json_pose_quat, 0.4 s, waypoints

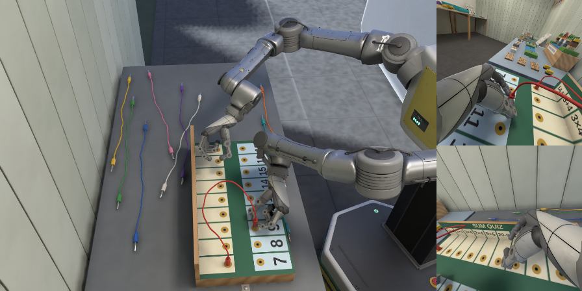R 729 -235 121, 24 66 -71, 94 -35 0, 11, tips 17 31 122, 18 70 123, 7 47 80, -11 44 71. L 696 -4 71, 76 14 -63, 21 -98 3, 0, tips 18 -40 122, 20 -63 123, 7 -49 68, -11 -46 60. Base. Camera 1052 574 1056, -27 -65 -71, -93 38 0
{"right": {"position": [0.729, -0.235, 0.121], "rotation": [0.220, -0.758, -0.528, -0.314], "gripper": 0.011, "thumb": [0.017, 0.031, 0.122], "index": [0.018, 0.070, 0.123], "middle": [0.007, 0.047, 0.080], "ring": [-0.011, 0.044, 0.071]}, "left": {"position": [0.696, -0.004, 0.071], "rotation": [0.029, -0.898, -0.101, -0.428], "gripper": 0.000, "thumb": [0.018, -0.040, 0.122], "index": [0.020, -0.063, 0.123], "middle": [0.007, -0.049, 0.068], "ring": [-0.011, -0.046, 0.060]}, "base": [0.000, 0.000, 0.000]}

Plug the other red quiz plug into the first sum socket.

{"right": {"position": [0.729, -0.234, 0.121], "index": [0.018, 0.070, 0.124]}, "left": {"position": [0.698, -0.003, 0.069], "rotation": [0.033, -0.897, -0.105, -0.427], "thumb": [0.020, -0.062, 0.111], "index": [0.022, -0.045, 0.114], "middle": [0.007, -0.049, 0.069], "ring": [-0.011, -0.047, 0.061]}}
